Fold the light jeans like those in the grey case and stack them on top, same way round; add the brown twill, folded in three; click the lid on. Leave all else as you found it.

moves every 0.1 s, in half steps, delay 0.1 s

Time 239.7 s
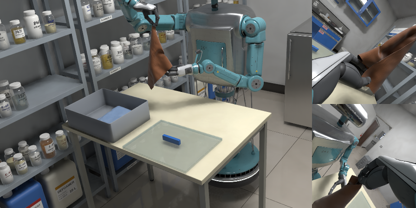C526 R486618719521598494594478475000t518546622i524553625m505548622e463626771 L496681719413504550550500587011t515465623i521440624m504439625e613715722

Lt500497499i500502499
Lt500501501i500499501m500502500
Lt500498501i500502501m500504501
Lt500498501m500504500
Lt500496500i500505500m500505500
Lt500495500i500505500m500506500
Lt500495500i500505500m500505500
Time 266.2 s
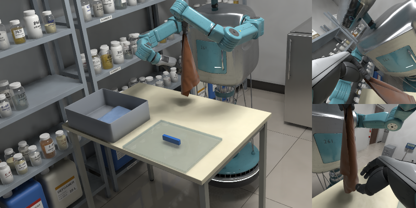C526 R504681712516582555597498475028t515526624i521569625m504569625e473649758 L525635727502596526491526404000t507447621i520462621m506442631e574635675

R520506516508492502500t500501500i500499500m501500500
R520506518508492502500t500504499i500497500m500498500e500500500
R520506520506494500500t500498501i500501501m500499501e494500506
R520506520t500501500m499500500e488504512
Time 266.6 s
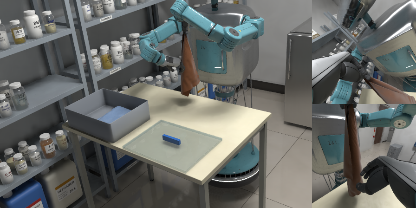C526 R508682715512579560598500481022t515529624i521567625m504567625e474650758 L525635727502596526491526404000t507447621i520462621m506442631e574635675

R516506522t500498500i500500501m500499500
R512506524t500499500i500499500
R508506526
R506506526
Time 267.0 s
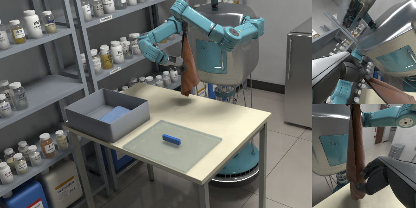C526 R511683720511579560598500482023t515528624i521567626m504566625e471651761 L525635727502596526491526404000t507447621i520462621m506442631e574635675

R504504522
R504504520
R504504516m500501500
R504504514
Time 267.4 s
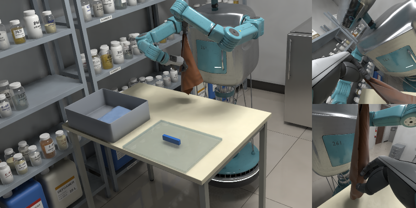C526 R512684725512579560598500482023t515528624i521566625m504566625e467653765 L525635727502596526491526404000t507447621i520462621m506442631e574635675

R502502512
R500502510
hold
R500500502
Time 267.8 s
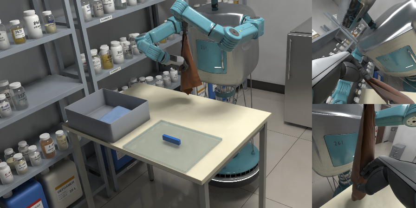C526 R513685727512579560598499482024t515528624i521566625m504567625e466654768 L525635727502596526491526404000t507447621i520462621m506442631e574635675

hold
hold
hold
hold
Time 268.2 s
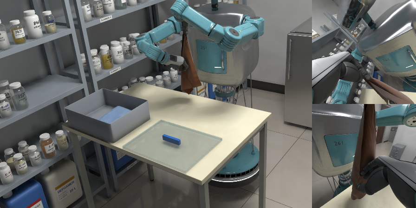C526 R513684727512579560598499482024t515528624i521566625m504567625e466654768 L525635727502596526491526404000t507447621i520462621m506442631e574635675

hold
hold
hold
hold
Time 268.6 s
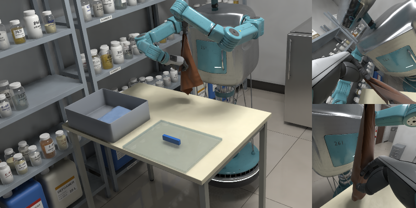C526 R513684727512579560598499482024t515528624i521566625m504567625e466654768 L525635727502596526491526404000t507447621i520462621m506442631e574635675

hold
hold
hold
hold
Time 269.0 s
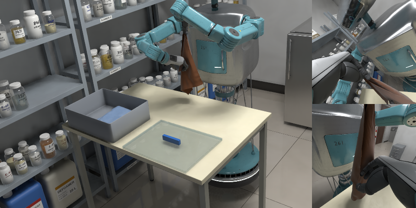C526 R513684727512579560598499482024t515528624i521566625m504567625e466654768 L525635727502596526491526404000t507447621i520462621m506442631e574635675

hold
hold
hold
hold
hold
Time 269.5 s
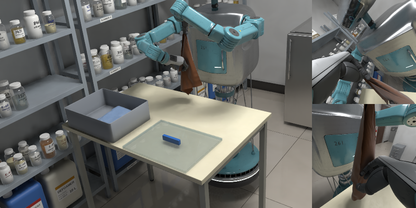C526 R513684727512579560598499482024t515528624i521566625m504567625e466654768 L525635727502596526491526404000t507447621i520462621m506442631e574635675

hold
hold
hold
hold
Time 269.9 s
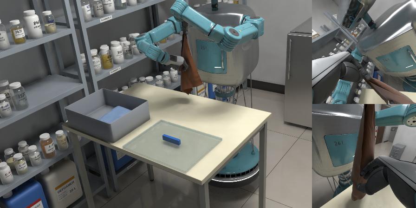C526 R513684727512579560598499482024t515528624i521566625m504567625e466654768 L525635727502596526491526404000t507447621i520462621m506442631e574635675

R500502502502502500500i500499500
R500502504502504498500
R498500504504510498500m500499500
R496500504504514496500m501500500
R496502506506518496500t500504499i500497499m500499499
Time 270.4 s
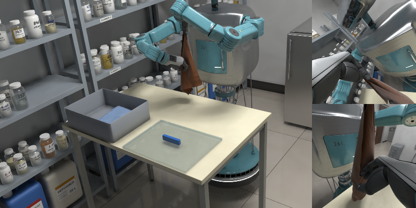C526 R513685728516577561597499477023t515528624i521566625m504567625e464655770 L525635727502596526491526404000t507447621i520462621m506442631e574635675

R496502508506520496500t500501500i500499500m500498500
R496502508506520494500t500502500i500498500m500499500
R496502508506520494500t500500501i500501501e484504530
R496502508506518496500t500502500i500499500
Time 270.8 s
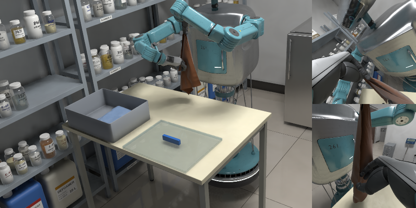C526 R512685729525574562594497465020t515529624i521564625m504565625e462657774 L525635727502596526491526404000t507447621i520462621m506442631e574635675

R496500508506516496500t500499500i500501500m500499500
R498502506504512496500t500499500
R498502504502508498500
R500500500
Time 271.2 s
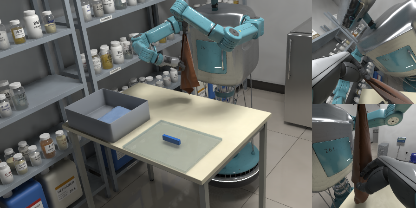C526 R512685731535571561589496454020t515529624i521564625m504565625e459658780 L525635727502596526491526404000t507447621i520462621m506442631e574635675

R500500500502502500500
hold
R500500500
hold
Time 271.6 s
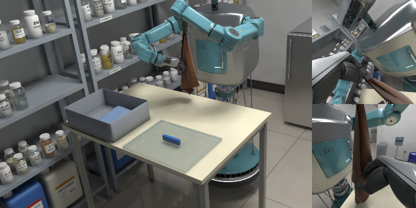C526 R512685731536570561588496452020t515529624i521565625m504564625e459658780 L525635727502596526491526404000t507447621i520462621m506442631e574635675

hold
hold
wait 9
R498500502498502500500
R498500502498506498500
